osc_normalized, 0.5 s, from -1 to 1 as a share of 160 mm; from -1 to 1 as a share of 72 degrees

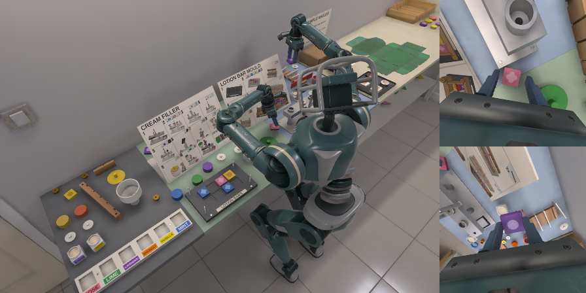R 545 -405 249, 1 0 -100, 95 -32 0, 43. L 379 -129 59, -23 -29 -93, -78 62 0, 55. Base. Camera -330 757 1056, 55 -39 -73, -62 -78 -5

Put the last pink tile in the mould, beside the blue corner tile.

[0.000, 0.000, 0.000, 0.000, 0.000, 0.000, 0.38, -0.006, 0.000, -0.186, 0.000, 0.000, 0.007, 0.00, 0.000, 0.000, 0.000]
